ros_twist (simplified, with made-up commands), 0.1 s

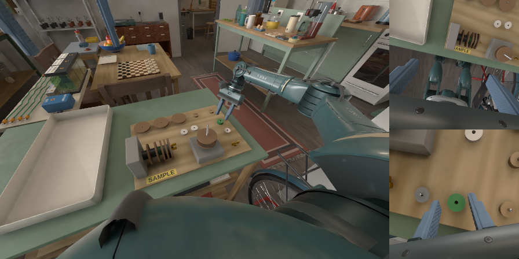R 520 -338 60, -18 42 -89, 92 38 0, 44. L 412 59 424, 0 0 -100, 0 -100 0, 110. Base. Head -22 46. Camera 104 -29 483, 64 -25 -72, -37 -93 0

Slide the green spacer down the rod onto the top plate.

right_twist: {linear: {x: 0.000, y: -0.001, z: -0.052}, angular: {x: 0.00, y: 0.00, z: 0.00}}
right_gripper: {position: 0.044}
left_twist: {linear: {x: 0.000, y: 0.000, z: 0.000}, angular: {x: 0.00, y: 0.00, z: 0.00}}
left_gripper: {position: 0.110}
cmd_vel: {linear: {x: 0.000, y: 0.000}, angular: {z: 0.00}}
head: {pan: 0.00, tilt: 0.00}
